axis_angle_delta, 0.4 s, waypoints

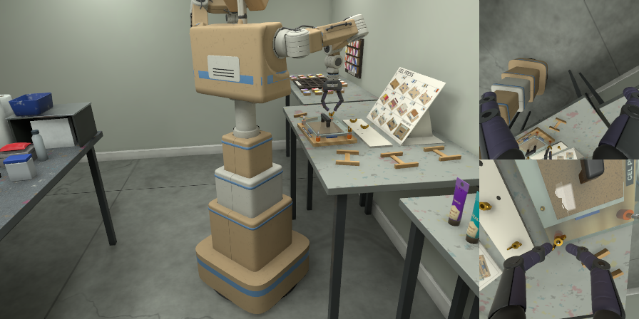R 411 -221 914, 1 0 -100, -45 89 0, 21, tips 0 -19 146, 0 18 147. L 391 429 1130, 0 0 -100, 98 18 0, 126, tips 0 101 127, 0 -103 129. Base. Camera -1158 -1090 1412, 65 65 -40, 68 -73 -6

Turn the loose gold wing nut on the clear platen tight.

right position: 0.0 0.0 0.0; rotation: -0.01 0.00 1.00 53.4; gripper: 2.1; index: 0.0 0.0 0.0
left position: 0.0 0.0 0.0; thumb: 0.0 0.1 -0.1; index: 0.0 0.0 0.0
base: 0.0 0.0 0.0
